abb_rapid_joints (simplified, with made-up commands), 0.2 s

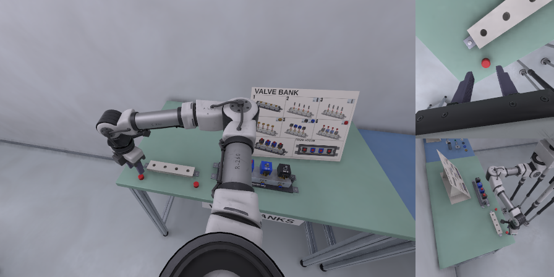R joints 6 95 -95 109 -87 83 -57, 555 355 70, 0 0 -100, -34 -94 0, 44. Torso joints 671. Base. Camera 249 15 613, 68 13 -72, 19 -98 0
MoveAbsJ [5.9,95.3,-95.0,109.2,-86.6,83.5,-57.2], v10, fine, tool0;
g_MoveTo 43.6;
Set_torso [671.0];
Set_base [0.0,0.0,0.0];

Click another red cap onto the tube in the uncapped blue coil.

MoveAbsJ [5.9,93.8,-97.1,109.3,-88.7,81.9,-57.0], v50, fine, tool0;
